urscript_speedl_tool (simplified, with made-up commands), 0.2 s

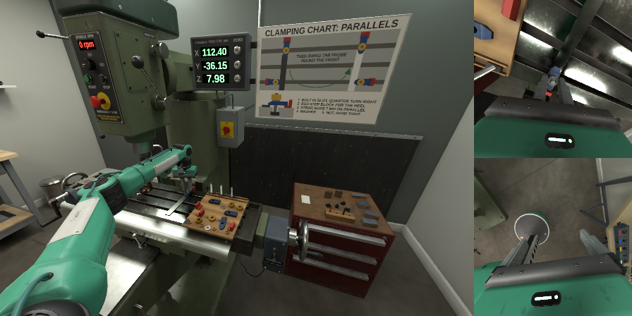R 538 173 -30, 0 100 0, 85 0 -53, 110. L -259 509 759, 0 100 0, -100 0 5, 22. Base. Head 32 24. Camera 553, 0 41 91, 100 0 0

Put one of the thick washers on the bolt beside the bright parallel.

right: speedl(in_tool([0.000, 0.000, 0.000, 0.00, 0.00, 0.00]), a=5)
right: rq_move(0)
left: speedl(in_tool([-0.001, -0.001, 0.023, 0.00, 0.00, 0.00]), a=5)
left: rq_move(255)
set_base([0.000, 0.000, 0.00])
set_head([0.00, 0.00])
